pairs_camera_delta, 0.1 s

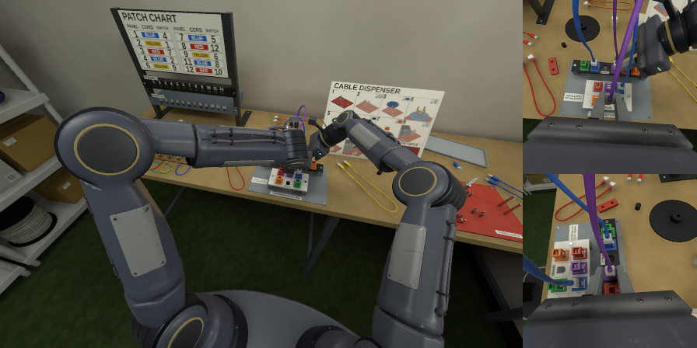R 150 -66 776, -60 42 68, 24 -71 66, 25. L 99 -36 645, 15 9 98, 97 17 -16, 16. Base. Camera 593, 0 -68 -73

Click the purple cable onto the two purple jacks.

R: position x=+3 y=-1 z=-3 rotation rx=+0.0 ry=+0.0 rz=+0.0 grip=+6 | L: position x=+1 y=+2 z=+6 grip=-16 | base forward=+0 left=+0 turn_left=+0.0
